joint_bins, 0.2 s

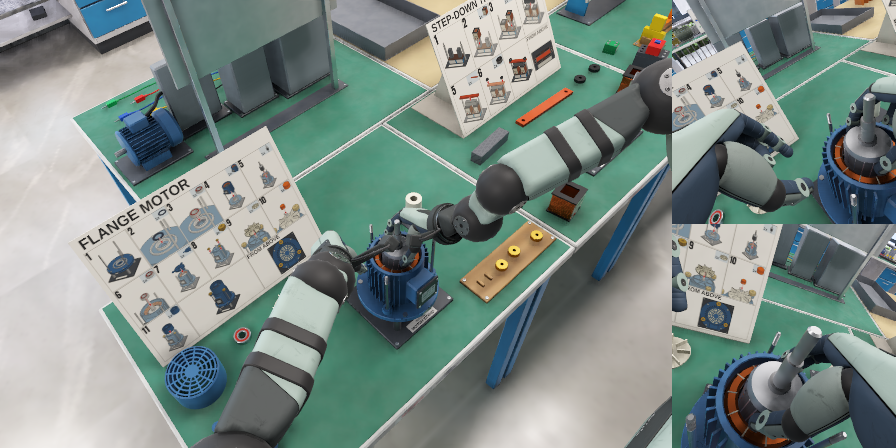R joints 117 25 56 109 50 26 22, 564 -80 174, 17 40 -90, 91 -40 -1, 46, tips 11 10 105, 20 68 106, 5 69 105, -8 36 47. L joints 114 30 65 100 35 6 -15, 568 13 228, -6 -48 -88, -99 12 0, 16, tips 13 -19 104, 13 -59 105, 5 -36 62, -9 -34 56. Torso joints 747. Base. Camera 179 297 902, 53 -35 -77, -64 -76 -10

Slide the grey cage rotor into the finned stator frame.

128 128 128 128 128 128 128 99 128 128 128 128 128 128 128 128 128 128 128 128 128 128 128 128 128 128 128 49 128 128 128 128 128 128 128 128 128 128 128 128 128 128 128 128
